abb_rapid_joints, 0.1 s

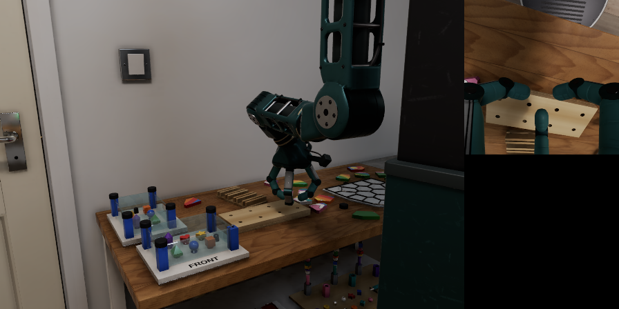R joints 12 -8 102 -39 -101 -83, 292 -114 68, 0 1 -100, 42 91 1, 33, tips 0 -25 136, 21 12 136, -21 12 136. Torso joints 806. Base. Camera -283 516 381, 77 -60 -22, -62 -78 -3
MoveAbsJ [12.2,-8.4,102.2,-39.1,-101.1,-82.9], vmax, fine, tool0;
g_MoveTo 33.2;
Set_thumb [0.0,-25.3,136.4];
Set_index [21.3,12.3,136.0];
Set_middle [-21.5,12.4,136.1];
Set_torso [805.5];
Set_base [0.0,0.0,0.0];

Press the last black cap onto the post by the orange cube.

MoveAbsJ [26.1,-2.3,94.2,-40.1,-98.5,-83.2], vmax, fine, tool0;
g_MoveTo 33.0;
Set_thumb [0.0,-24.7,135.6];
Set_index [21.1,11.9,136.2];
Set_middle [-21.7,12.6,136.2];
Set_base [-0.1,0.0,0.0];
